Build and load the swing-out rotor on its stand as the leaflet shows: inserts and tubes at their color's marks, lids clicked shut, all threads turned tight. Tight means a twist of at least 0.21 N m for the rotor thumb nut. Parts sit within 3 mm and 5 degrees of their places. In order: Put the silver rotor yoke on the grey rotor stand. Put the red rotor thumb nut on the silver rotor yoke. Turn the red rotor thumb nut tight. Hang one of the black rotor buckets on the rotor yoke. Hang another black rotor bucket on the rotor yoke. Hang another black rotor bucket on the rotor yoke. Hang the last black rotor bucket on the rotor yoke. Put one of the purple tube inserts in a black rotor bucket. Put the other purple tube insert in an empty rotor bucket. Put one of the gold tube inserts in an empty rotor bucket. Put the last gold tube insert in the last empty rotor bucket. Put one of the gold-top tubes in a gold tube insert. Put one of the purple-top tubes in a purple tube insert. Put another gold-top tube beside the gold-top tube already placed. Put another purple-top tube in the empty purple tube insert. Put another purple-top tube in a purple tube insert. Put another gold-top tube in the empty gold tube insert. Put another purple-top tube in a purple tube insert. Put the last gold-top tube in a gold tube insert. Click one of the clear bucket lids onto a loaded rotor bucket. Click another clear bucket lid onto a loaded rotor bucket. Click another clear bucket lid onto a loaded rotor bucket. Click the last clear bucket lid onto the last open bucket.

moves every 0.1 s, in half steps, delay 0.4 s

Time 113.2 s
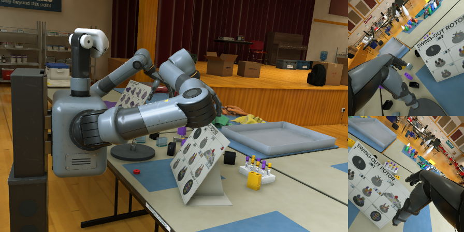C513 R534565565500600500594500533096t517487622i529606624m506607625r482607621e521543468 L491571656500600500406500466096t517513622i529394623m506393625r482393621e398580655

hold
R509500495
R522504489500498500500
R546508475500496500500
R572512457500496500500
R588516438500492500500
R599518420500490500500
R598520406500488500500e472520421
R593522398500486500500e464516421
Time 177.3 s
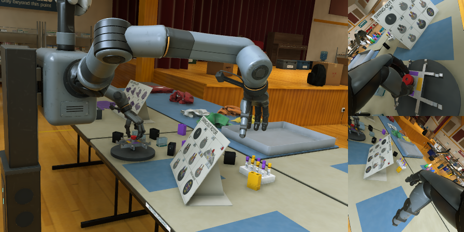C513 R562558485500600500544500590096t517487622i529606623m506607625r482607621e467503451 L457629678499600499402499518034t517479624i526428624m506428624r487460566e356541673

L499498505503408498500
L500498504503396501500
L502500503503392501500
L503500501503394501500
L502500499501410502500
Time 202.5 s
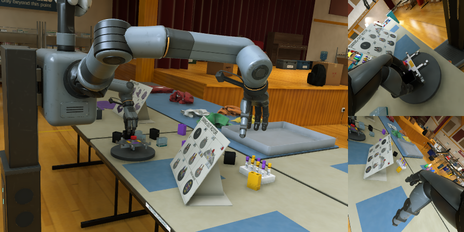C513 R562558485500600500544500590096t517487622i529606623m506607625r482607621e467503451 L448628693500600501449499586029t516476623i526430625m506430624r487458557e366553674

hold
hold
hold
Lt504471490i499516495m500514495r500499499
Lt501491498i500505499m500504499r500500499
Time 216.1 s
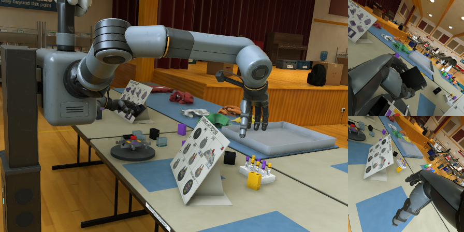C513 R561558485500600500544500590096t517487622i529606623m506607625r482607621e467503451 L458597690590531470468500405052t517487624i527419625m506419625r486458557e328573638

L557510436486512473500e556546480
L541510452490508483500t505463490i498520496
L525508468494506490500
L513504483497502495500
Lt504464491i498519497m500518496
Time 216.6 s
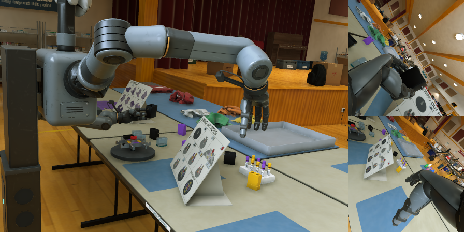C513 R562558485500600500544500590096t517487622i529606623m506607625r482607621e467503451 L477595667586483452452501413051t516487623i527419625m506419624r486457557e343592633

hold
hold
hold
L500500500
hold
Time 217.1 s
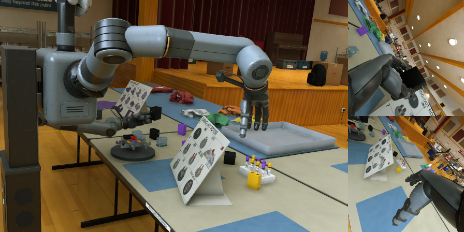C513 R562558485500600500544500590096t517487622i529606623m506607625r482607621e467503451 L482596661583474451449501414051t516487623i527419625m506419625r486457557e350597629

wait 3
Rr501492501
Rr503463497
Rr505438472
Rr504447451
Rr502473455
Rr500494476
hold
Rr500500494
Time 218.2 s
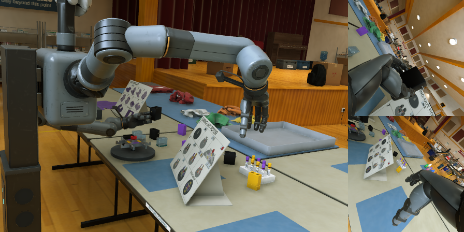C513 R562558485500600500544500590096t517487622i529606623m506607625r486567616e467503451 L482596661583474451449501414051t516487623i527419625m506419625r486457557e350597630

R497500507t500505502i499495501m500494500
R491502520500498500500t500511502i499489501m500489500
R480502545500494500500t500511502i499489501m500488500
R467504573500488500500t500510500i499488500m500488500
R456506598500482500500t500510500i499489500m500488500
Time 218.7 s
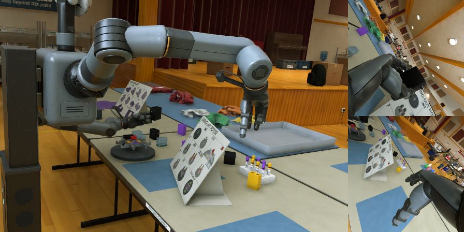C513 R562558485500600500544500590096t517487622i529606623m506607625r487540570e467503451 L482596661583474451449501414051t516487623i527419625m506419625r486457557e350597630

R448508615500478500500t500510500i499489500m500488500
R444508625500474500500t500512500i499489500m500488500
R445510626501472502500t500511500i500496500m500495500
R445510626503470501500t500502500i500496500m500495500
R445510626503468501500t500507499i500494499m500494499r500500499
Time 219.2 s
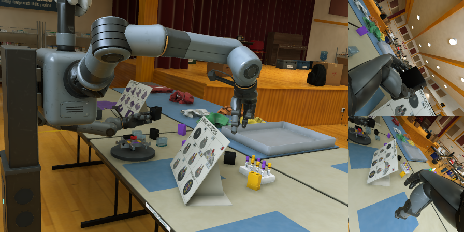C513 R554560504500600500534500594067t517504624i527587625m506588625r487540567e466502451 L482596661583474451449501414051t516487623i527419625m506419625r486457557e350597630

R444508625500466500500t500500499i500498500m500498500r500500501 Lm500517496
R444508625500464500500t500507499i500496499m500496499r500501500
R444508625503464501500t499500500i500502500m500502500r500500501
R446510623503462501500
R446510623503462501500t500498501e587552571
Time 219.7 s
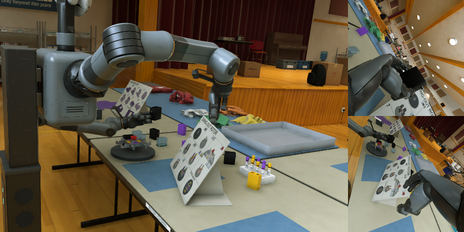C513 R538562538500600500507500600044t517515624i526576624m506576624r487540566e478508454 L482596661583474451449501414051t516487623i527419625m506419625r486457557e350597629

R447508625502462499500e583546588
R446508623502462499500e575542602
R444510625500462500500e566538614
R442508626500464500500
R442508626503464501500
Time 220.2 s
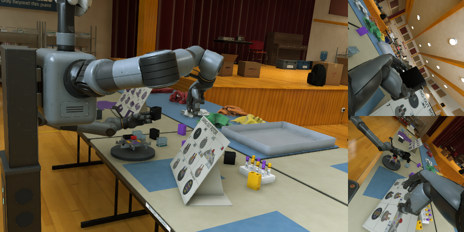C513 R525564569499600500474500597044t516516623i526578624m506577624r487540567e497519466 L482596661583475451449501414051t516487623i527419625m506419625r486457557e350597629

R444510625503466501500
R444510625502468499500e512518640
R444510625502468499500e495506643
R442510626502470499500e479504643
R445510622503474501500e466502637
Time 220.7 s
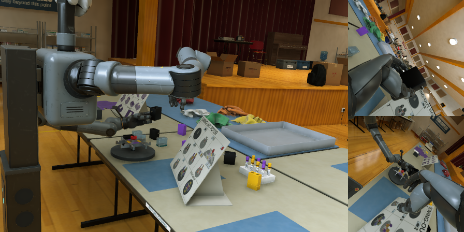C513 R510567603499600499442500582045t517516624i526578624m506578624r487540567e514530499 L482596661583475451449500414051t516487623i527419625m506419625r486457557e350597629

R449508617503476501500
R455508604502482499500
R464506584502488499500
R473504560504492500500
R485502537504494500500
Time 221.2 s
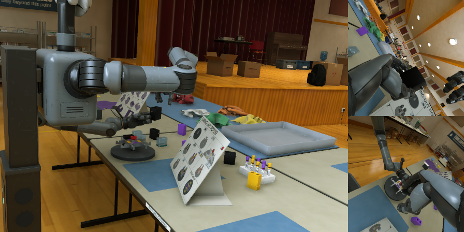C513 R493570641499600499420500560045t517516624i526578624m506578624r487540567e507532546 L482596661583474451449500414051t516487623i527419625m506419625r486457557e350597629

R495500519502498499500
hold
R501500502
hold
hold
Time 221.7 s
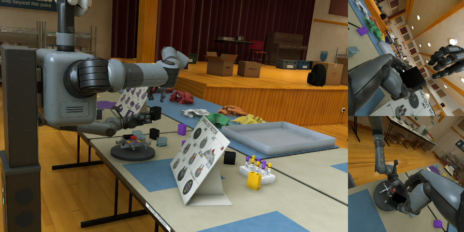C513 R485572658499600499414500551045t517516624i526578624m506578624r487540567e496532562 L482596661583474451449500414051t516487623i527419625m506419625r486457557e350597629

hold
R499510498
R498522497502500499500
R501532497
R501540497503500501500e507516491
R499538498
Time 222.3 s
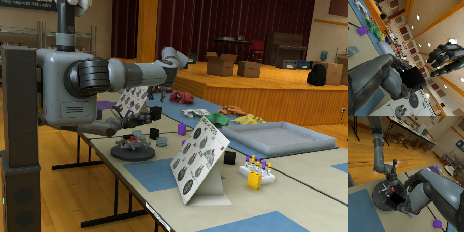C513 R485572659500600499414500551045t517516624i526578624m506578624r487540567e495531563 L482596661583474451449501414051t516487623i527419625m506419625r486457557e350597630

R500534500
R500526500
R500514500
R500506500
hold
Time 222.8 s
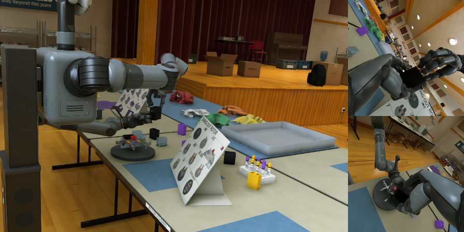C513 R485580659500600501414499551045t517516624i526578624m506578624r487540567e496535562 L482596661583474450449501414051t516487623i527419625m506419625r486457557e350596630

hold
hold
Rt500507499i500495500m500495500
Rt500513499i499489500m500490500
Ri499489500m500489500
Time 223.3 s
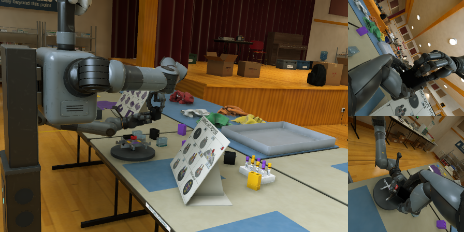C513 R485584659500600501414499551045t517516624i526578624m506578624r487540567e496537562 L482596661583474451449501414051t516487623i527419625m506419625r486457557e350596630

Rt500502500i500501500m500499500r500500499 Lt505465491
Rt502517495i500495498m500495497r500500498
Rt504532488i499487496m500488494r500500497
Rt505539484i498481495m500482493r500500497
Rt504536485i498481495r500500497
Rt505537484i498478494m500479492r500500497
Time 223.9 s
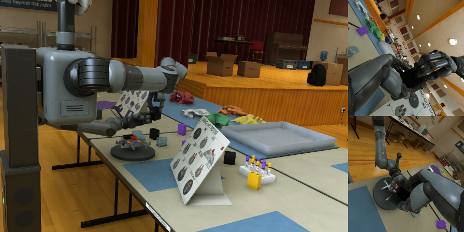C513 R485584659500600501414499551032t517523623i526572624m506572624r487540566e496537562 L482596661583474451449501414052t517487624i527419625m506419625r486457557e350596630

Rr500500497
Rr500500497
hold
Rt505538484r500501497
Le496502509
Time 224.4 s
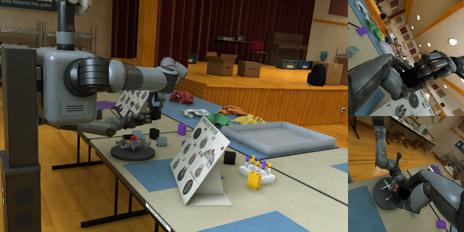C513 R485584659500600501414499551029t517526623i526571624m506572624r487540562e496537562 L482596661583474451449501414052t517487624i527419625m506419625r486457557e350596630

Le490492522
Rr500501499 Le491484531
Le492478533
R499500498 Le492474537
Le493472539
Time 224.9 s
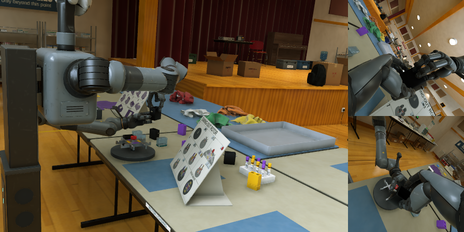C513 R485584659500600501414499551029t516525623i526571624m506571624r487541558e496538562 L482596661583474451449501414052t517487624i527419625m506419625r486457557e350596630

Le497470542
L502500499t503472495i499514498m500513497e499470540
Lt501490499i500505499m500505499e499482522
L500500500t500501500i500499500m500499500
L499500498t500501500i500499500m500499500e500502496
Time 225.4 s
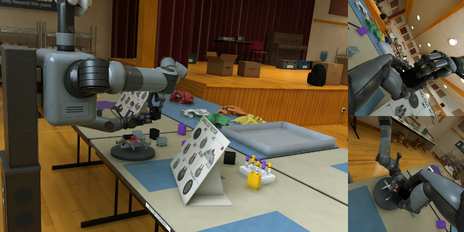C513 R485584659500600501414499551029t516525623i526571624m506571624r487542557e496538562 L482596661583474451449501414052t517487624i527419625m506419625r486457557e347589642

Lt500501500i500498500m500498500e500504496
Lt500501500i500498500m500498500
Lt500506500i501495500m500495500r500501501
Lt500510500i501490500m500490500r500501505
Lt500507500i501492500m500492500
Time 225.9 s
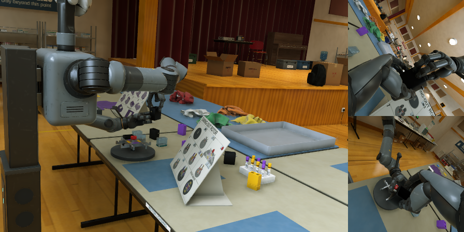C513 R485584659500600501414499551029t516525623i526571624m506571624r487542557e496538562 L482596661583474451449501414056t517490624i527417625m506417625r486457557e347586645

Lt500503500i500497500m500497500r500501505
Lr500501505
Lt500499500r500501504
Lr500501503
L498500501
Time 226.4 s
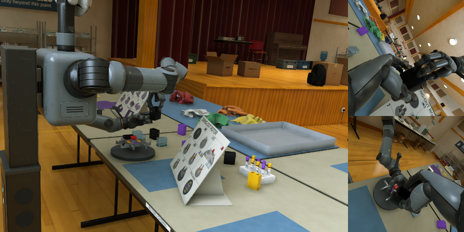C513 R485584659500600501414499551029t516525623i526571624m506571624r487542557e496538562 L482596661583474451449501414074t517498624i528408625m506408625r487458562e347587644

L497500502
L485502507r500500501
L472504515
L459506525
L450508530
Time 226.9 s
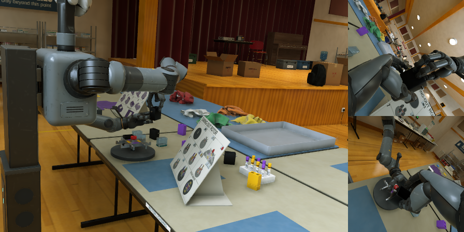C513 R485584659500600501414499551029t516525623i526571624m506571624r487542557e496538562 L481596662583474451449501414073t517498624i528409625m506409625r487460566e347586645

L456506524
L470504516
L477502512503500505500
L471502513505500513500
L450500521513500522500
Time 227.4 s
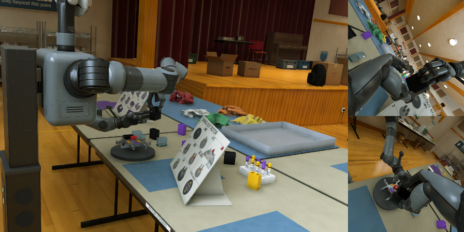C513 R485584659500600501414499551029t516525623i526571624m506571624r487542557e496538562 L472598667583475451449500414072t517498624i528409625m506409625r487460567e342580648

L430498531522500536500
L417496536530500550500
L413496534536502560500
L418496531537502566500
L426494528537500566500
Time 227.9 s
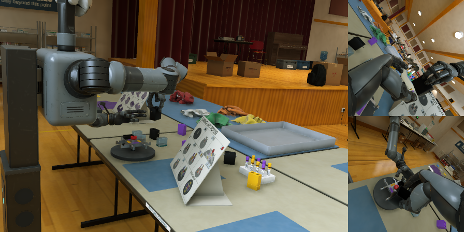C513 R485584659499600501414499551029t516525623i526571624m506571624r487542557e496538562 L461599672586490449449500414072t517498624i528409625m506409625r487460567e335570649

L440496524533500555500
L455496522527500542500e483460480
L462498518523500538500e479500468
L458500516524502539500e477528462
L444500520531502551500e478540460
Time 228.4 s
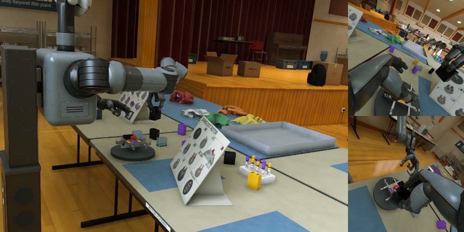C513 R485584659500600501414499551029t516525623i526571624m506571624r487542557e496538562 L439600681573553457449499414072t517498624i528409625m506409625r487460567e320540645

Rt506538484m500480493r500501499 L430500528537502562500e488546468
L425504531535500563500e492546475
L427508530531500556500e499542482
L437510526526500543500e498538480
L448508522519500531500e501536483
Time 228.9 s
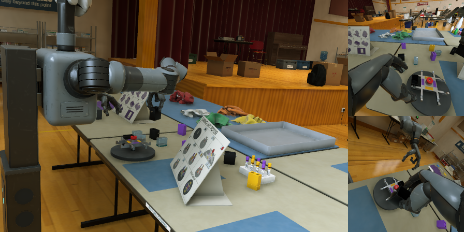C513 R485584659500600501414499551029t516525623i526571624m506571624r487542557e496538562 L425601688542587475449500414072t517498624i528409625m506409625r487460567e315540636

L464506514512500521500e502528487
L480504510507500512500e500518493
L490504503
L498502501
hold
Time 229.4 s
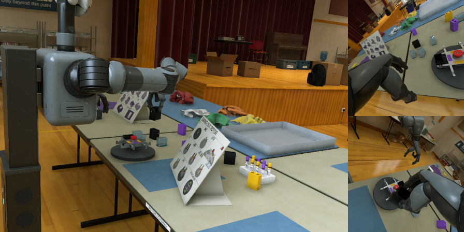C513 R485584659500600501414499551029t517525623i526571625m506571624r486543556e496538562 L406604696502600499449500414072t517498624i528409625m506409625r487460567e313552629

hold
R493512500502504499500
R481528500501510497500e511510484
R465552500502522496500e520520472
R452574501506534494500e526526461
R442592500508544493500e524526462
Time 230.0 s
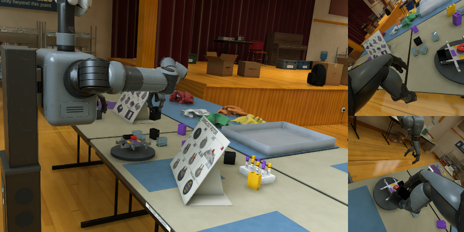C513 R485584659500600501414499551029t517525623i526571625m506571624r486543556e496538562 L404604697500600500449500414072t517498624i528409625m506409625r487460567e313553629

R439594499509548492500
R443584499509542495500
R453570500507530496500
R469548500505518497500
R481530500502508499500
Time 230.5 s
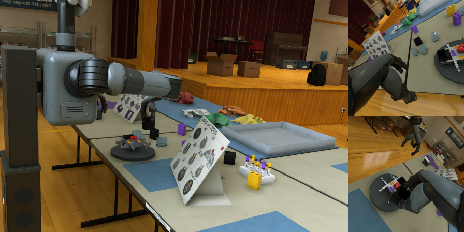C513 R476601660505600504430501571029t517525623i526571625m506571624r486543556e501543555 L405604697500600500449500414072t517498624i528409625m506409625r487460567e314553629

R493514500502504499500
hold
R500498500
hold
hold
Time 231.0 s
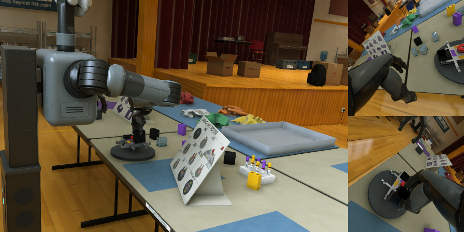C513 R465618660510599506450500586029t517525623i526571625m506571624r486543556e500550554 L404604697500600500449500414072t517498624i528409625m506409625r487460567e313553629

hold
R500504500
R500508500499502503500
R498510501
R498510501
R497508499
R495506496
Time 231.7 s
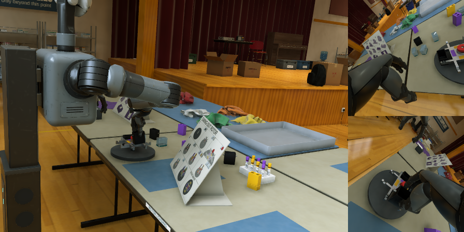C513 R465618660510599507450500587029t517525623i526571625m506571624r486543556e500550554 L404604697500600500449500414072t517498624i528409625m506409625r487460567e313553629

R496508498
R501512497
R505518501496500505500
R509524504493500509500
R505520501494500506500
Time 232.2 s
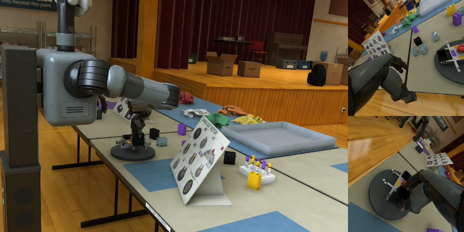C513 R465621660509599506451499587029t517525623i526571624m506571624r486543556e499552554 L404604697500600500449500414072t517498624i528409625m506409625r487460567e313553629

hold
R496512498498500501500
hold
R498508497
R498498497e501492502
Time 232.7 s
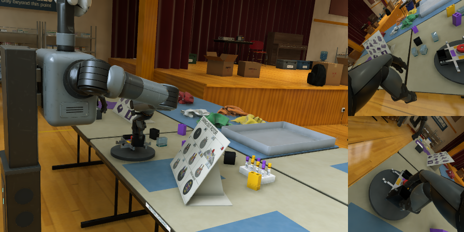C513 R466623661505600504451499587029t516525623i526571624m506571625r486543556e498553555 L405604697500600500449500414072t517498624i528409625m506409625r487460567e314553629

R498486497e506480499
R499478498e506482499
R502474499
R502482499
hold
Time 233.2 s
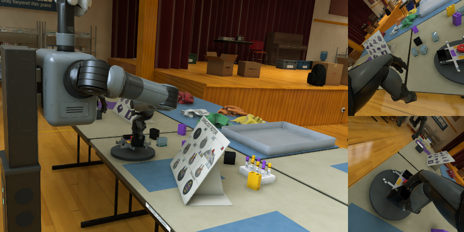C513 R465622661504600504451499587029t516525623i526571624m506571625r486543556e498552555 L404604697500600500449500414072t517498624i528409625m506409625r487460567e313553629

hold
hold
hold
hold
R499500498505500485500
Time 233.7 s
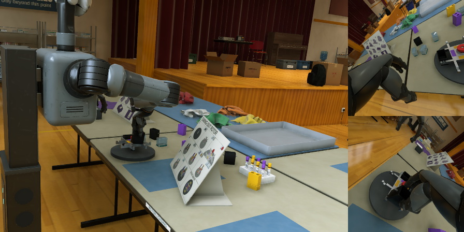C513 R466618660504600504451499587029t517525623i526571625m506571625r486543556e499549555 L404604697500600500449500414072t517498624i528409625m506409625r487460567e313553629

R496502498513502471500
R493502497515502470500
R493502497513502476500
R496500498508500486500
R499500498503500493500
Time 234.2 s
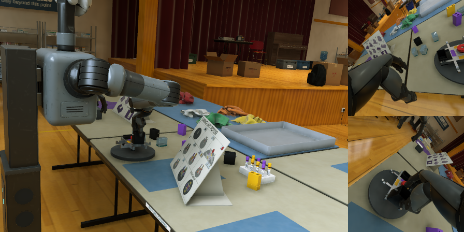C513 R466618661515599508452501588029t517525623i526571625m506571625r486543556e500549554 L405604697500600500449500414072t517498624i528409625m506409625r487460567e314553629

hold
hold
hold
R500504500
R502510499
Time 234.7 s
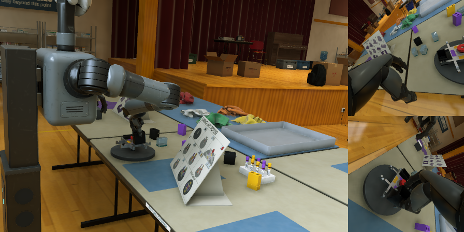C513 R465619660527595514452501588029t517525623i526571625m506571625r486543556e500551553 L404604697500600500449500414072t517498624i528409625m506409625r487460567e314553629

R502512499
R500510500
R497508499
R496508498
R496508498
R499510498499500503500
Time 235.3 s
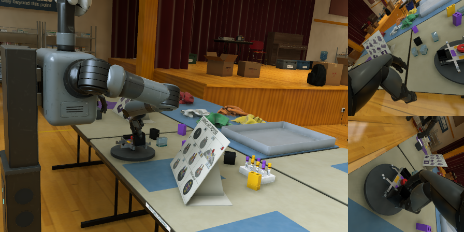C513 R466621660527595513452501588029t517525623i526571625m506571625r486543556e499552553 L404604697500600500449500414072t517498624i528409625m506409625r487460567e314553629

R505514501497500507500
R508516505495500510500
R505508504495500508500
hold
hold
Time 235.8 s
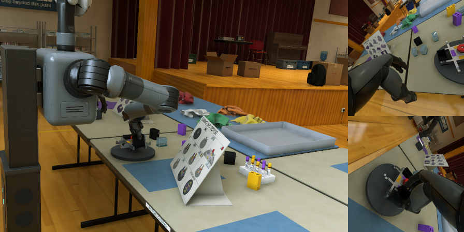C513 R465624660526596513452501588029t517525623i526571625m506571624r486543556e499554553 L404604697500600500449500414072t517498624i528409625m506409625r487460567e314553629

hold
hold
R503504501499500505500t506538484m500480491
R505508501496500509500
R504516502495500508500
R504526502
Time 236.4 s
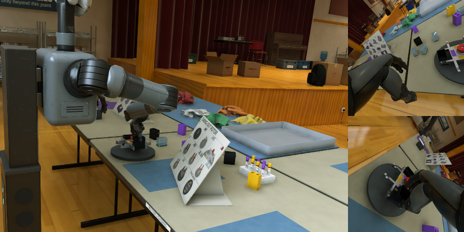C513 R466625661522597510452501588029t517525623i526571625m506571625r486543556e498553554 L404604697500600500449500414072t517498624i528409625m506409625r487460567e314553629

R501530502499500503500
R502528499
R501520497
R499512498
R500506500
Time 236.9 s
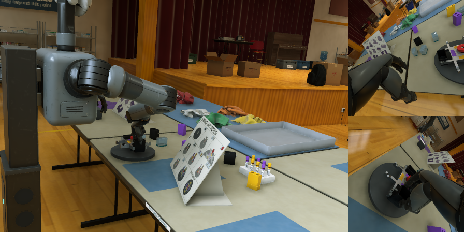C513 R467630661517598508452501588029t517525623i526571625m506571624r486543556e497554556 L404604697500600500449500414072t517498624i528409625m506409625r487460567e314553629

hold
hold
Rt504530489i499484495m500485494 L503500512e506510506
Rt501511498i500495499m500495499 L507498526e513524513
Rt500499500i500501500m500501500 L512498547e522528529
